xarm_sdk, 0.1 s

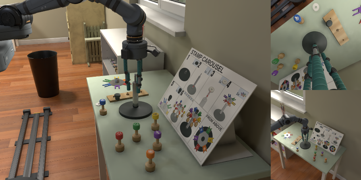R 658 -140 115, 0 -1 -100, -18 98 -1, 42. Camera 406 -1123 570, 23 88 -42, 97 -25 -1
arm.set_servo_cartesian([658.5, -139.7, 114.6, -179.5, 0.1, -169.9])
arm.set_gripper_position(279)

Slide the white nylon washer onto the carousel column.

arm.set_servo_cartesian([658.5, -139.7, 118.6, -179.5, 0.1, -169.9])
